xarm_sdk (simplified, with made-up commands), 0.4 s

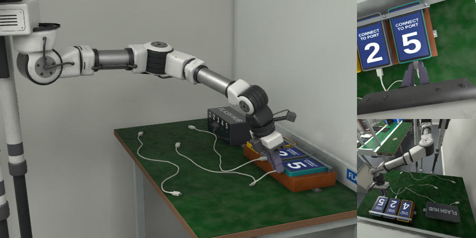R 899 -118 798, 36 8 -93, 23 -97 0, 12. Base. Camera 480 -1587 1403, 9 95 -29, 99 -10 -2
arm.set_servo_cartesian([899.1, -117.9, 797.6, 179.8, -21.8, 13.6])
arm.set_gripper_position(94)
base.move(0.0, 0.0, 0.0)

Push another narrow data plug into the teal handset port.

arm.set_servo_cartesian([912.4, -114.7, 796.4, 179.6, -24.5, 13.7])
arm.set_gripper_position(2)
base.move(-0.3, 0.0, 0.0)
